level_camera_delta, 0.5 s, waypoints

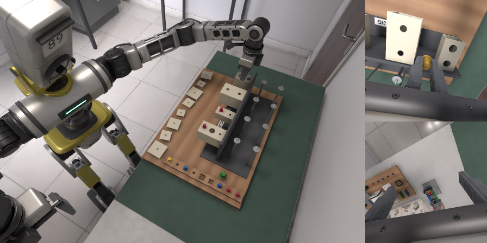R -279 506 66, 0 100 0, 67 0 74, 110. L 250 665 666, -1 100 -1, 47 1 88, 13. Base. Camera 877, 0 83 55, 100 0 0

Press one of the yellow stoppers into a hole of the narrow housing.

R500500500 L540528539501500499487 B500500500
